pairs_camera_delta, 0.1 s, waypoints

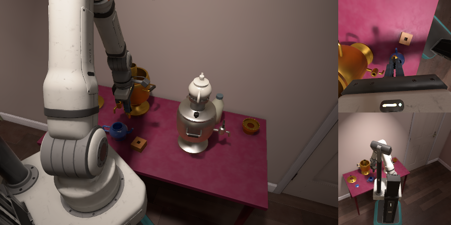R -170 -16 901, -1 73 69, -11 68 -72, 5. Base. Camera 785, 1 -73 -69

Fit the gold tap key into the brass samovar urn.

position x=-33 y=-69 z=+10 rotation rx=-0.2 ry=+7.9 rz=+7.4 grip=-5 | base forward=-1 left=+0 turn_left=+0.0
